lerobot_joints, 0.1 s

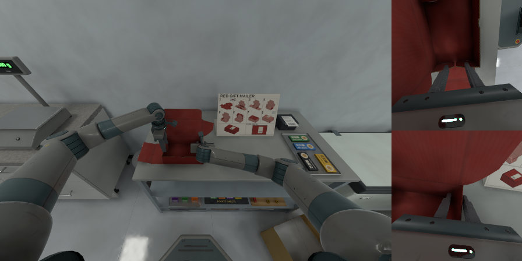R joints 48 20 -81 101 1 -80 81, 683 -35 48, 77 1 -64, 0 -100 -1, 36. L joints 65 34 -76 92 70 -90 -33, 629 189 85, 0 0 -100, -100 -2 0, 51. Torso joints 790. Base. Head 0 45. Camera 134 1 718, 71 0 -71, 0 -100 0
{"right_j1.pos": 47.9, "right_j2.pos": 20.4, "right_j3.pos": -80.6, "right_j4.pos": 100.5, "right_j5.pos": 1.0, "right_j6.pos": -79.6, "right_j7.pos": 81.4, "right_grip.pos": 28, "left_j1.pos": 65.1, "left_j2.pos": 33.6, "left_j3.pos": -76.1, "left_j4.pos": 92.0, "left_j5.pos": 69.6, "left_j6.pos": -90.2, "left_j7.pos": -33.3, "left_grip.pos": 40, "t1.pos": 790.4, "forward.pos": 0.0, "left.pos": 0.0, "turn_left.pos": 0.0, "pan.pos": 0.1, "tilt.pos": 45.0}

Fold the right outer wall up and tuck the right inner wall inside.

{"right_j1.pos": 46.3, "right_j2.pos": 20.9, "right_j3.pos": -83.0, "right_j4.pos": 99.7, "right_j5.pos": -8.2, "right_j6.pos": -78.2, "right_j7.pos": 85.4, "right_grip.pos": 17, "left_j1.pos": 64.4, "left_j2.pos": 33.7, "left_j3.pos": -76.4, "left_j4.pos": 91.8, "left_j5.pos": 68.5, "left_j6.pos": -89.0, "left_j7.pos": -33.5, "left_grip.pos": 39, "t1.pos": 790.4, "forward.pos": 0.0, "left.pos": -0.2, "turn_left.pos": 0.0, "pan.pos": 0.2, "tilt.pos": 45.0}
